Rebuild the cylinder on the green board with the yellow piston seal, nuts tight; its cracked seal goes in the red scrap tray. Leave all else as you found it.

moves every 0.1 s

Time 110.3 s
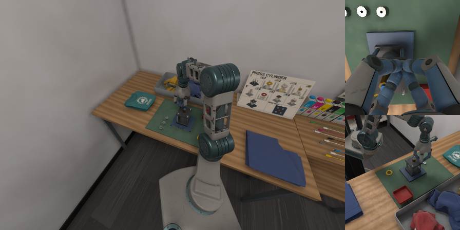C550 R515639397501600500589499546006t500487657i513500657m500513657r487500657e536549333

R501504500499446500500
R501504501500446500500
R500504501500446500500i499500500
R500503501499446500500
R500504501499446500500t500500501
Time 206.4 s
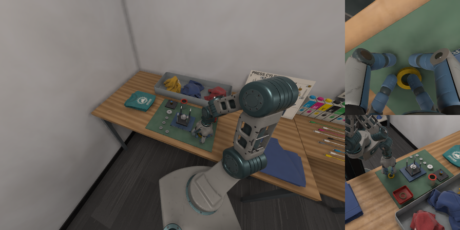C550 R548671350500600502511498599034t500472657i527500657m500526656r473500657e562547310

hold
R500501498m500503502
R500496498
R500490499m500503502
R500483500m500501501e508499484
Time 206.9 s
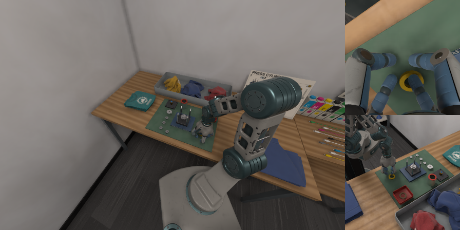C550 R548669349500600501511499599037t500472657i527500657m500528658r473500657e562546307

R500474500m500499500e511498477
R500469499
R500472500m500499499
R500479500
R500488500499500500500
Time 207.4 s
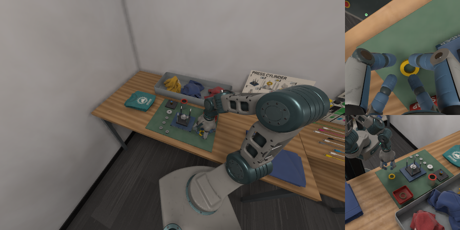C550 R548656349500600501511499599036t500472657i527500657m500528658r473500657e567545296

R500496500
hold
hold
hold
R505503513
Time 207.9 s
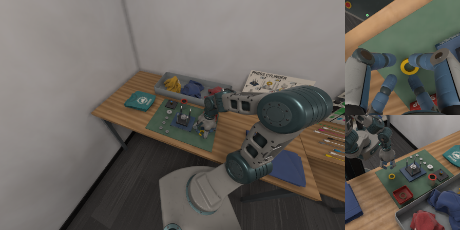C550 R548655350500600500511500599036t500472657i527500657m500528657r473500657e567545296

R511508524
R511520525
R508530518
R504530509
R501524503
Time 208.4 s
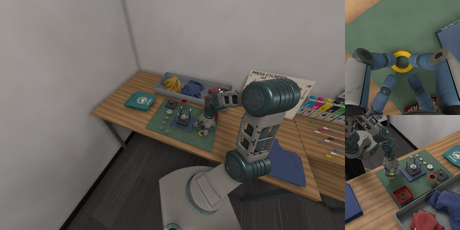C550 R552667359500600499511501599036t500472657i527500657m500528657r473500657e565548311

R500516500
R500510499
R500508500
R500507500
R500505500
